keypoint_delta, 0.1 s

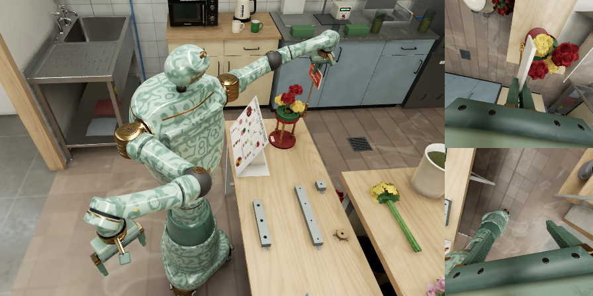R -256 805 393, 0 100 0, -70 0 -72, 110. L 519 826 1448, -3 97 24, -99 0 -11, 4. Base. Camera 2118, 1 70 72, 100 -2 0

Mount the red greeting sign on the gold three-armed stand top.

R500500500 L499507497504501501495501500 B500500500
